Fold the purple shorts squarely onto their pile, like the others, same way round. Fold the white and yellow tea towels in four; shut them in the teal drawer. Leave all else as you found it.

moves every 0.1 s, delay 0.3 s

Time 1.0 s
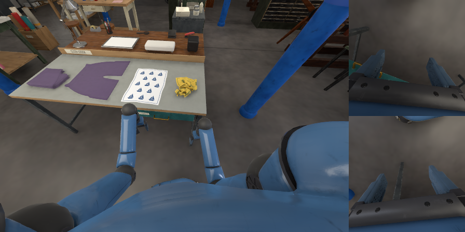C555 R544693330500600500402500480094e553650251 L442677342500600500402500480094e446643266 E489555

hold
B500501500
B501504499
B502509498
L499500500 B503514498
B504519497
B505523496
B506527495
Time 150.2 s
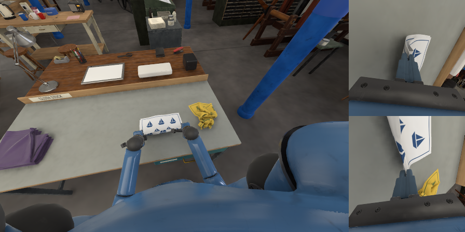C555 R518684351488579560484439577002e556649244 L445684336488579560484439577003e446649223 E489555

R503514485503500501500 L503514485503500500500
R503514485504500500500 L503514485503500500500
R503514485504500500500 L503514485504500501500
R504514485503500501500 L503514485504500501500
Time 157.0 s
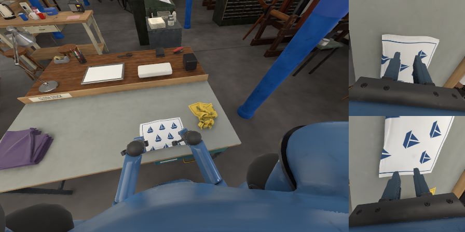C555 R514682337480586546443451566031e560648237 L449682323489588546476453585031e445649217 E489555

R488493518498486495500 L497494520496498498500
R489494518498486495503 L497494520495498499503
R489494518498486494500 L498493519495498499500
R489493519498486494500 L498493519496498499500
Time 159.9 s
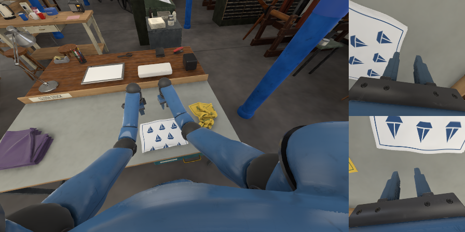C555 R486666386496600508410500457034e523621311 L443666374496600508457491590034e446626292 E489555

B517466477
R507502504499499501500 B521457471
B524449466
B525445463
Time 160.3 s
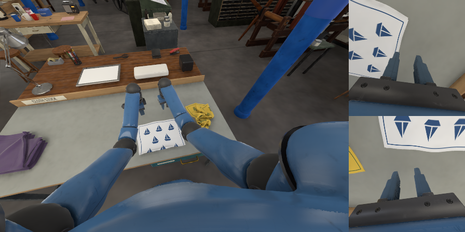C555 R487666387497600509410501457034e523621312 L444666375497600508456491590034e447626292 E489555

B525445463
B524447464
B523452467
B520458471
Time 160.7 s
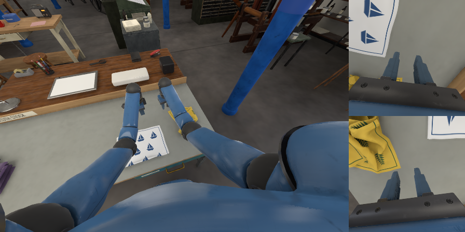C556 R486666386496600507410500456034e519621308 L443666374496600508457491590034e442626288 E489555

B516467477
B511477484
B505489492
hold
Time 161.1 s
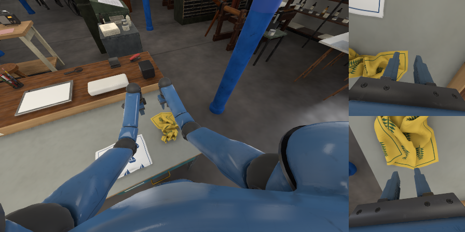C556 R486666386496600507410499456034e520621309 L443666374496600508457491590034e443626289 E489555

hold
hold
hold
hold
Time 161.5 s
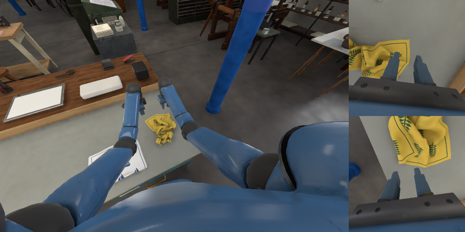C556 R486666386496600507410499456034e522621310 L443666374495600507457491590034e445626291 E489555

hold
hold
hold
hold
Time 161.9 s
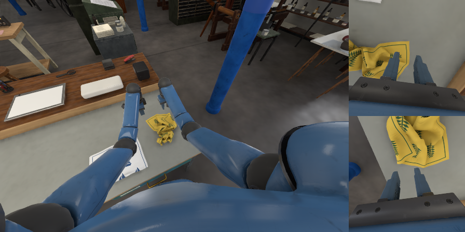C556 R486666386496600508410500456034e523621311 L443666374496600508457491590034e446626292 E489555

hold
R500502500 L500502500
R501509501e500509500 L501508501e500509500
R501517500e500518500 L501516500e500518500
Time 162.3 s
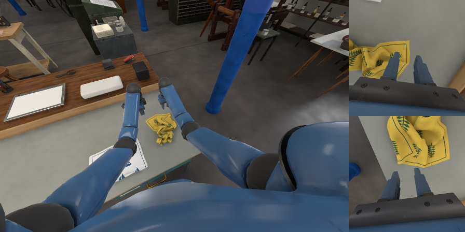C555 R486666387496600508410500456034e523621311 L443666374496600508457491590034e446626292 E489555

R501522500e500522500 L500523500e500522500
R500525500e500521500 L500526500e500522499
R499524500e500521500 L500525499e500521499
R500520499e500520500 L500520500e500520500
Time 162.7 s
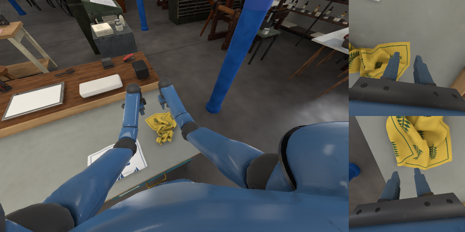C555 R486667386496600507410500456034e523620311 L443666374496600508457491590034e446625292 E489555

R500518499e500520500 L500517500e500519500
R500519500e500520500 L500518500e500520500
R500519500e500520500 L500519500e500521500
R500515500e500520501 L500516500e500520501
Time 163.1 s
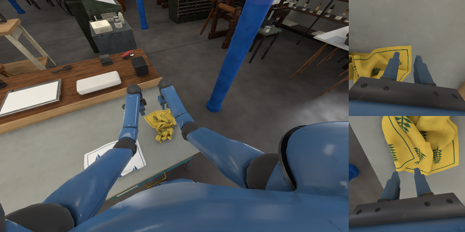C555 R486668386496600508410500456034e524621311 L443668374496600508457491590034e447626292 E489555

R500508500e500514501 L500508500e500514501
hold
hold
hold
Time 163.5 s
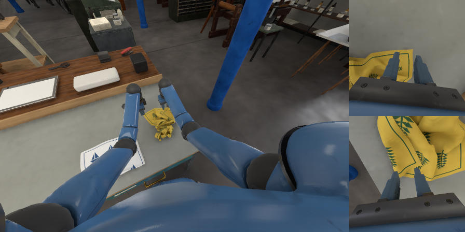C555 R486666386496600507410500456034e523620311 L443666374496600508457491590034e446625292 E489555

hold
hold
R499502499 L501502500500500499500
R499504499499500500500 L502504500500500498500
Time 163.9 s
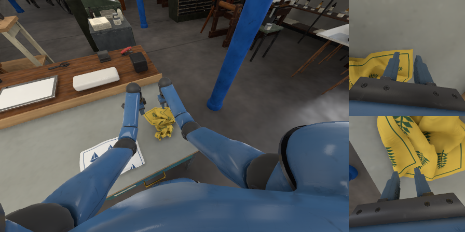C555 R486666387496600508410500456034e523621311 L443666375496600508457491590034e446626292 E489555

R497507499498500499500 L503507500500500496500
R496509498498500499500 L504510501499500494500
R495512498498500498500 L505513502499500494500
R496513498497500498500 L505514502500500494500
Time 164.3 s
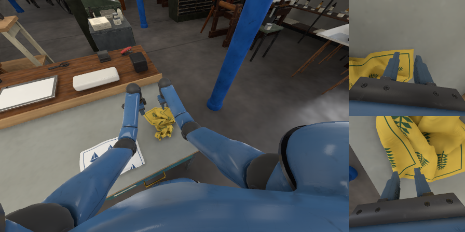C555 R486667386496600506410500456034e523621311 L444667375498600508456492590034e446626292 E489555

R496513498497500499500 L505514501500500494500
R497514498498500499500 L505514501499500495500
R498513499 L504513501
R499512499499500500500 L503511501
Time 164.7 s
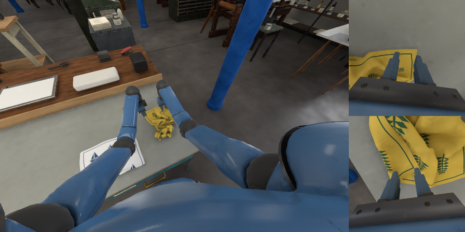C555 R484673386499600502410500456034e521618313 L446673375507599507456497590034e445626292 E489555

R499509499 L502509501499500500500
R500505500 L501505501
R500502500 L501502500
hold
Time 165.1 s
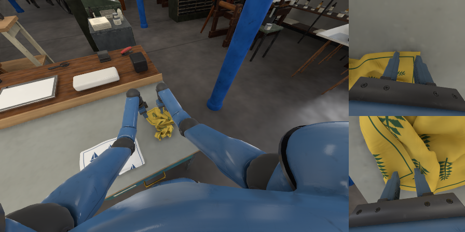C555 R483678385500600500410500456034e520617314 L447679376511599505456500590034e444625293 E489555

hold
L500499500
hold
hold
hold
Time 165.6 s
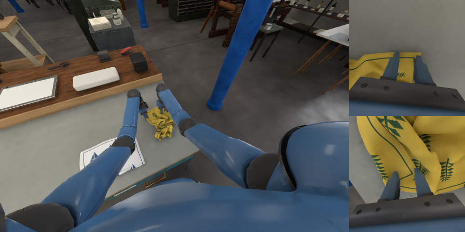C555 R483679385500600500410500456034e520616314 L448680376511599505456500590034e445625293 E489555

R501500500
L501499500
hold
L500500500
hold
R500500500 L500501500
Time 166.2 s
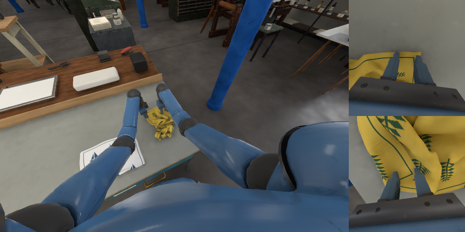C555 R483679385500600500410500456034e520616314 L448679376511599505456500590034e445624293 E489555

R500501500 L500502500
R500502500 L501503500
R500503500 L501503500
R500503499 L500504500
R500504499 L500504500
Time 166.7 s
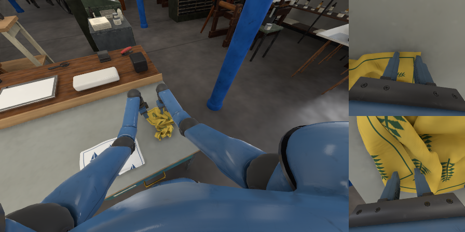C555 R483680385500600500410500456034e520616314 L448680376511599505456500590034e445624293 E489555

R500504500
hold
hold
R500505500
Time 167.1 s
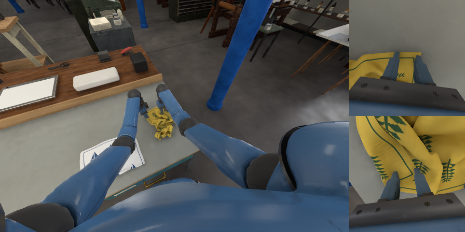C555 R483680386499600501410500456034e520616315 L448680377510599505456500590034e445624294 E489555

hold
R500504500
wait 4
L500503500500500499490
hold
L500504500
hold
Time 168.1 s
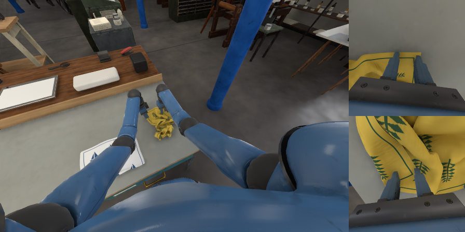C555 R483680386500600501410500456034e520616315 L448680377510599505456500590034e445624294 E489555

hold
hold
L500504500499500500490
hold
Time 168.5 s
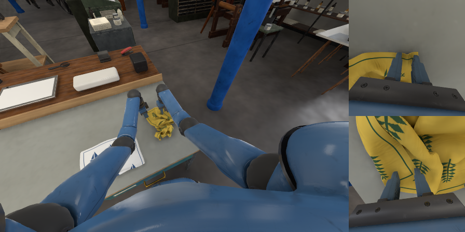C555 R483680386500600501410500456034e520616315 L448680377511599506456500590024e444624294 E489555

L501505499500500500497
hold
L500504499499500500494
L500504500499500499494
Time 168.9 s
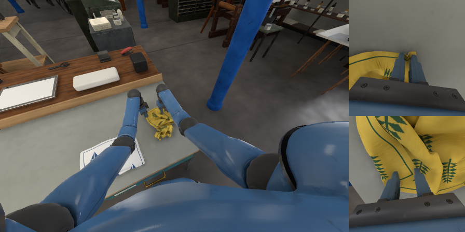C555 R483680386500600501410500456034e520616315 L448680377511599506456500590012e444624294 E489555

L500505500
hold
hold
hold
